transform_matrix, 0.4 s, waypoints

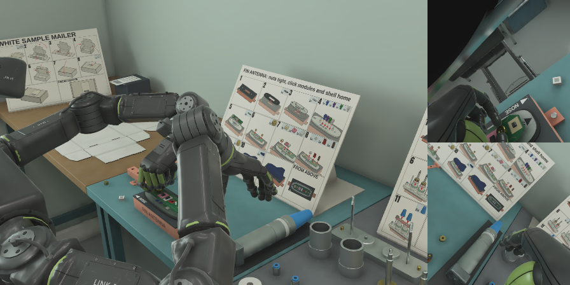R 410 -274 153, 0 1 -100, 98 18 1, 96, tips 15 -12 123, 21 106 124, 4 106 125, -13 107 122, -28 104 102. L 408 35 55, -3 -1 -100, 100 1 -3, 4, tips 19 -33 107, 19 -58 108, 7 -45 64, -10 -43 56, -22 -41 51. Base. Camera -93 -928 641, 53 75 -40, 80 -59 -6
right matrix: -0.178 0.984 0.004 0.410 0.984 0.178 0.007 -0.274 0.006 0.006 -1.000 0.153; gripper: 0.096; thumb: 0.015 -0.012 0.123; index: 0.021 0.106 0.124; middle: 0.004 0.106 0.125; ring: -0.013 0.107 0.122; little: -0.028 0.104 0.102
left matrix: -0.010 1.000 -0.028 0.408 1.000 0.010 -0.006 0.035 -0.006 -0.028 -1.000 0.055; gripper: 0.004; thumb: 0.019 -0.033 0.107; index: 0.019 -0.058 0.108; middle: 0.007 -0.045 0.064; ring: -0.010 -0.043 0.056; little: -0.022 -0.041 0.051
base: 0.000 0.000 0.000

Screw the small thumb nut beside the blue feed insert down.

right matrix: -0.178 0.984 0.004 0.409 0.984 0.178 0.008 -0.275 0.007 0.006 -1.000 0.152
left matrix: 0.300 0.953 -0.030 0.406 0.954 -0.300 0.009 0.036 -0.001 -0.032 -0.999 0.055; gripper: 0.000; thumb: 0.019 -0.041 0.103; index: 0.020 -0.050 0.104; ring: -0.010 -0.043 0.057
